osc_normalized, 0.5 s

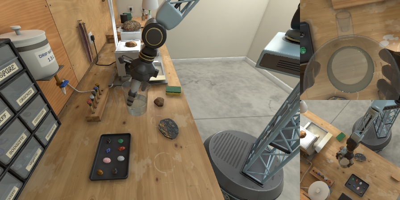R 536 632 143, 29 18 -94, 52 -86 0, 106, tips 0 -63 176, 30 57 178, 0 66 178, -30 62 178. Camera 111 973 530, 54 -56 -63, -73 -68 -2

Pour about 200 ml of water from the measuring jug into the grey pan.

[0.018, -0.052, 0.011, 0.024, -0.013, 0.060, -0.20, 0.000, 0.000, 0.000, 0.000, 0.000, 0.000, 0.000, 0.000, 0.000, 0.000, 0.000, 0.000]
